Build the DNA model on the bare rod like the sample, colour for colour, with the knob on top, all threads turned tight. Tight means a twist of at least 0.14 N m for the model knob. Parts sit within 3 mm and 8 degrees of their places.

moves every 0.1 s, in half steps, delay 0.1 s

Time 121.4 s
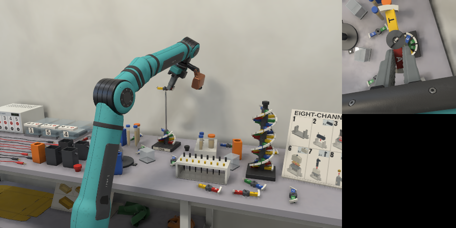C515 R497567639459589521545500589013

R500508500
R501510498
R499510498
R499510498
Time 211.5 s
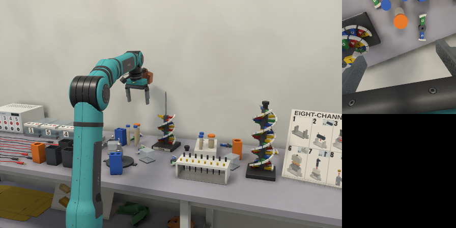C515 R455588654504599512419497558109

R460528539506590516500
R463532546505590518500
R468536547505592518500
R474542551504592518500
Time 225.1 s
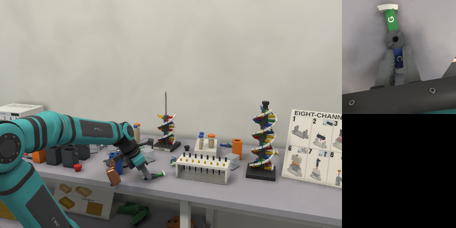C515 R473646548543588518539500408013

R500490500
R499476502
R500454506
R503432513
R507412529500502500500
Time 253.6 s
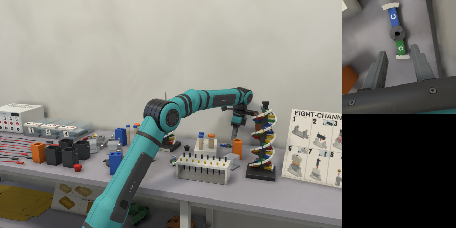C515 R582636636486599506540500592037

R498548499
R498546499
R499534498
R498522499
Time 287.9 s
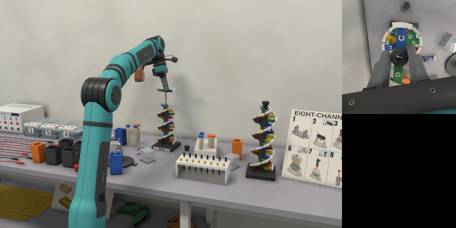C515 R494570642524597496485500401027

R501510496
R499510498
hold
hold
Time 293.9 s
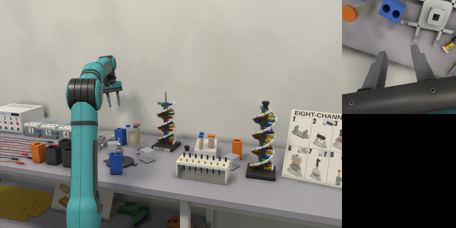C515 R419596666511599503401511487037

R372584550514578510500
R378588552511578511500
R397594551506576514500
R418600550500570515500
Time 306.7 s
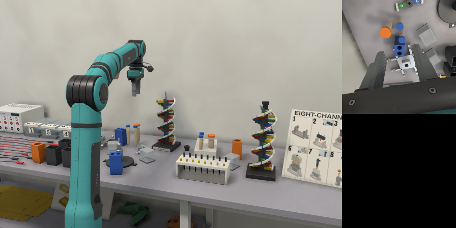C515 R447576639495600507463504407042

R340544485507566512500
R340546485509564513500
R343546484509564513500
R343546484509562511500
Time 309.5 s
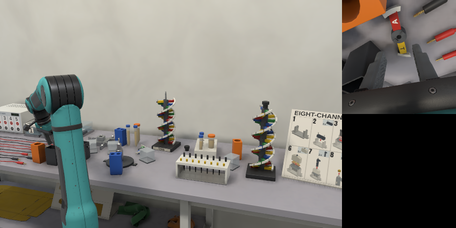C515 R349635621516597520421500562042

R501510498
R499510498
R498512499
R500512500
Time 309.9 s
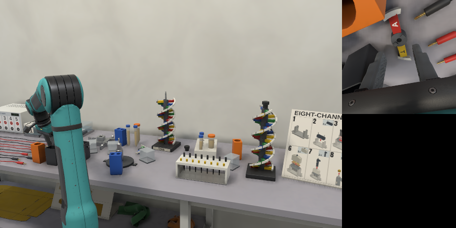C515 R348637621516597520422500562042

R500512500
R501510498
R499510498
R499512498
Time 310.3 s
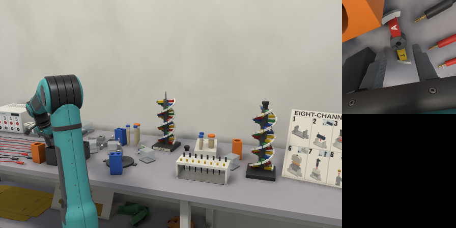C515 R348640622516597520422500562042

R501512498
R501512498
R501512498
R499512498
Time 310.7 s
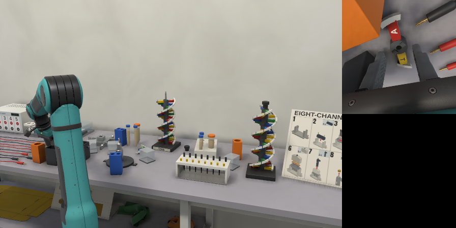C515 R348642622516597520422500562042

R499512498
R501510498
R501510498
R501508498
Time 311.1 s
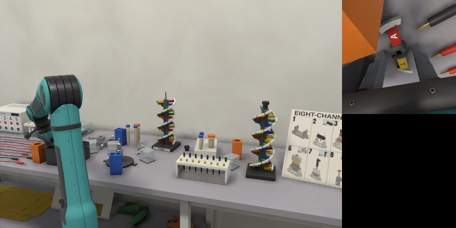C515 R348644622516597520421500562042

hold
R501500498
R501498498
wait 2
R501498498500500500460
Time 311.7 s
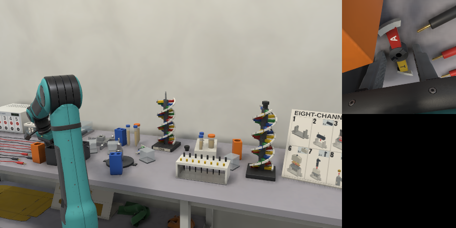C515 R348646622516597520421500562042

R501498498500500500460
R501496498500500500464
hold
R499496496
hold
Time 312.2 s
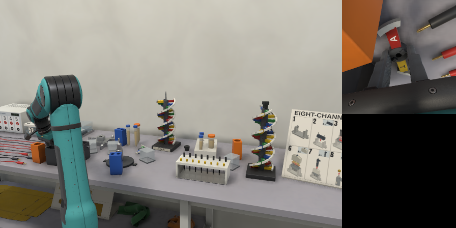C515 R348646622516597520421500562025

hold
R501498498
hold
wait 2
R501486498
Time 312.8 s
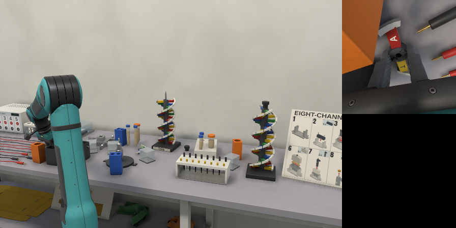C515 R348646622516597520421500562025

R501474498
R501448502
R501426511502498501500
R506400524504496501500
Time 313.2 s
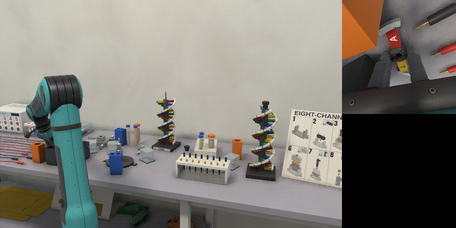C515 R348641622516597520421500562025

R513384537504496499500
R532374548506496500500
R556374555506498500500
R585380552508498500500
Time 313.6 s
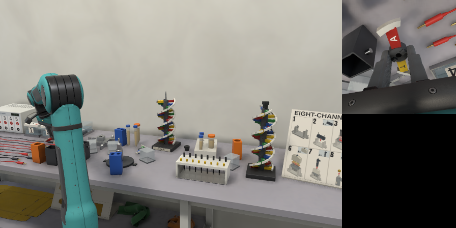C515 R351621629515596523420498560025

R608390546508500500500
R625402536508500500500
R635412529508502500500
R643422522507502498500
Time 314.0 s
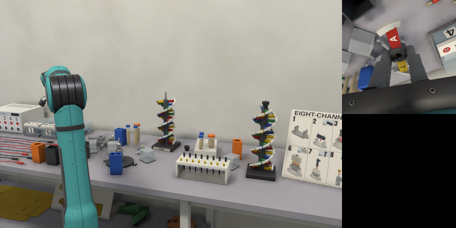C515 R370602637514595527420495559025

R649424518507504498500
R650428514
R650432512502504499500
R653432511501504498500
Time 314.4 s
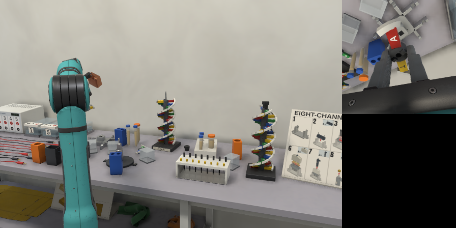C515 R393591640515594530421493560025

R653434509501506498500
R654434507501506496500
R654436505501506496500
R655438503499506498500
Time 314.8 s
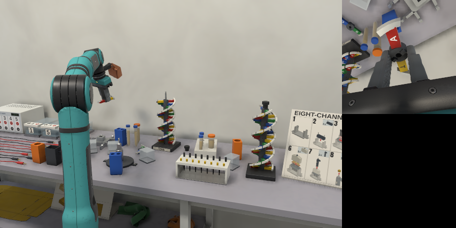C515 R423578642516594529422494563025

R657438503499506498500
R657440503497506497500
R657442501497506497500
R658448500494506498500
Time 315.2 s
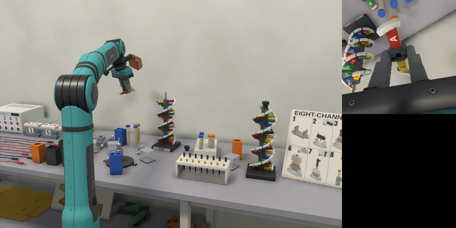C515 R446569643518594528424495565025

R658454498494508498500
R654470498492508500500
R646488496491508502500
R621510496491506502500
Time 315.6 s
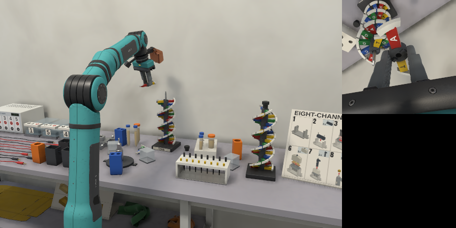C515 R474561643519595524427497568025

R592528496491504502500
R553532496
R526532497
R509520498
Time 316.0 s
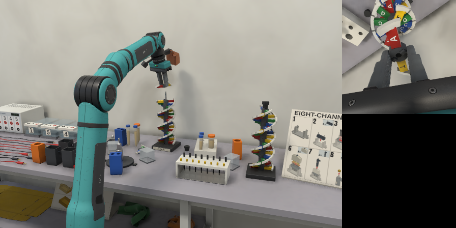C515 R492565643518597518429500570025

R501506496500500500500
R501500498
hold
hold
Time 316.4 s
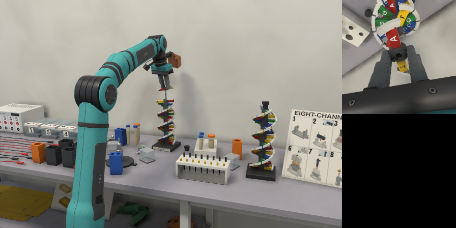C515 R493568643518597518429500570025

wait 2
R501502496
R501506496
R503510497
R501510498
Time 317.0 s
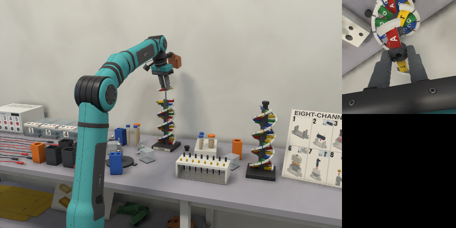C515 R493569642518597518429500570025

R501512498
R499512498
R501510496
R501510496
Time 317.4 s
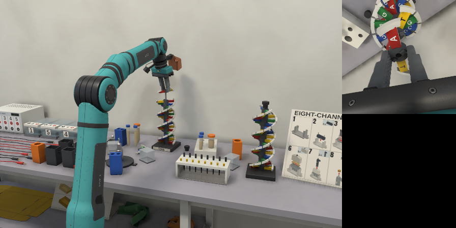C515 R493571643518597518429500570025

R501510498
hold
hold
hold
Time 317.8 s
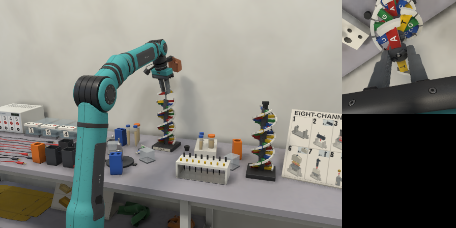C515 R493573643518597518429500570025

R501502496
R501506496
hold
R499504498
hold
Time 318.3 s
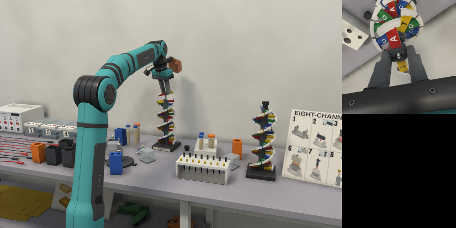C515 R493574643518597518429500570025

R499498498
hold
hold
R501502498
R501504498
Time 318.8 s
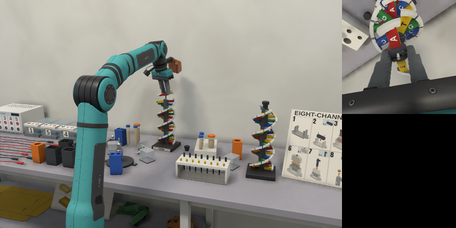C515 R493574643518597518429500570025

R501508498
R499506498
R499506498
R499504498
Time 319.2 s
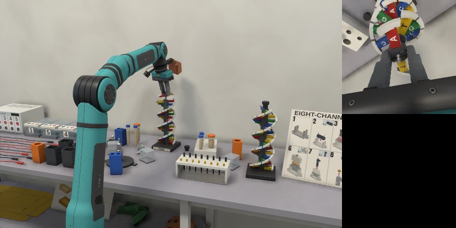C515 R493576643518597518429500570025

R501502498
R501500498
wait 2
R501502498
R501506498
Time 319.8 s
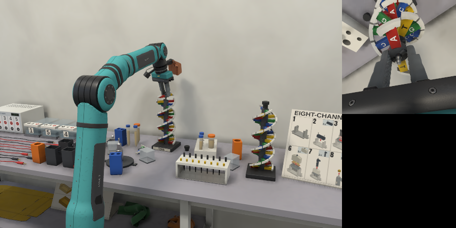C515 R493577643518597518429500570025

R499512498
R499516498
R499516498
R501512498
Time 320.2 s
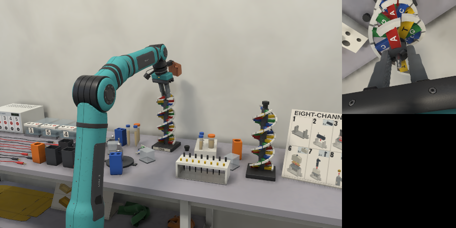C515 R493579643518597518429500570025

hold
hold
hold
R499498498500500500514
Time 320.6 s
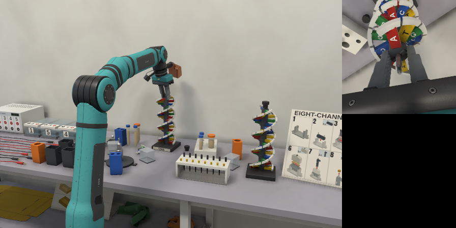C515 R493581643518597518429500570025

hold
hold
hold
R501494496
R499486496
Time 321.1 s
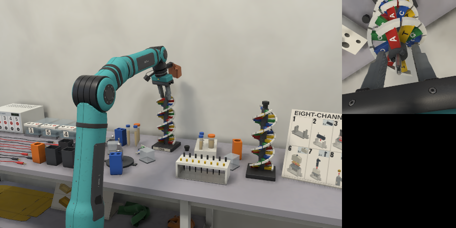C515 R493581643518597518429500570039

R496472493
R485452486502504501500
R473434476501510502500
R452432462502526507500
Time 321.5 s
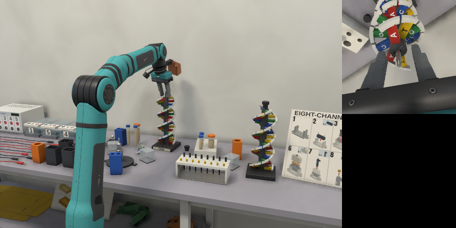C515 R492576642518597518430500571039

R430442454503542511500
R410472449506564516500
R400504448507578521503
R408534456509590521500
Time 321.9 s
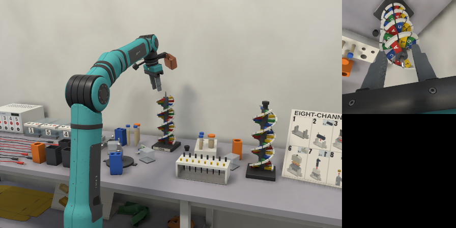C515 R480567634516597516452493588041

R423554464509594521500
R442568476509596519500
R458576480510596517500
R471586486508596517500
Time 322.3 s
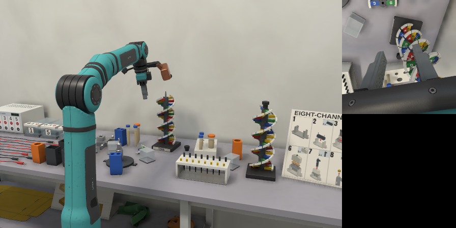C515 R466577629512598514509485599042

R478594488506596516500
R486608490504596516500
R488620492502596515500
R487632494500596516500
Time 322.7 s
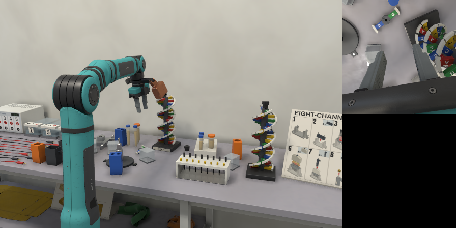C515 R462598627510599511569486571042

R486640496497596518500
R485640500497592518500
R485634502495584517500
R486610505496568514500
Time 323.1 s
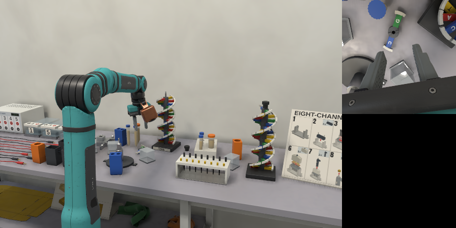C515 R460622627504600505597495523042

R490582506497552510500
R495544503498530506500
hold
hold
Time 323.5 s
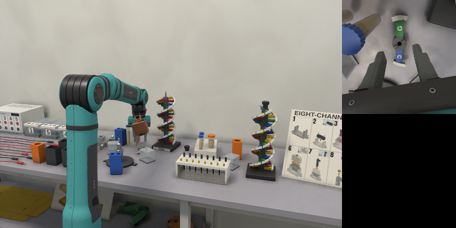C515 R458634628500600503600500499042

hold
hold
R501502498
R501506498
R501510498
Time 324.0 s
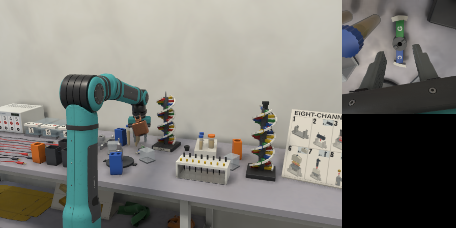C515 R459634628500600503600500500042

R501512498
R501512498
R499512496
R499510496
